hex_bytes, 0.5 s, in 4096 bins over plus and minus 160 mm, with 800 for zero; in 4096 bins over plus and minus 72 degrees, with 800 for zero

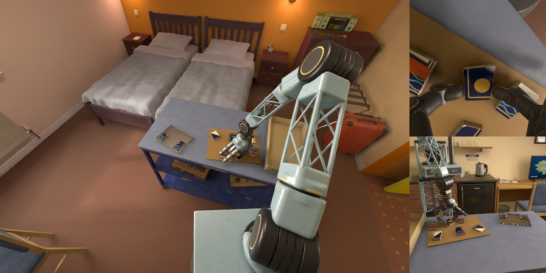R 231 935 610, -5 100 -2, -93 -5 -36, 49, tips 0 -37 158, 30 125 157, 0 35 161, -30 124 157. Base. Camera 1800, 0 78 63, 100 0 0

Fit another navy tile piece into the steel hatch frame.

7FC7F984480C805800AD0800800800800800800800800800800800800800800800
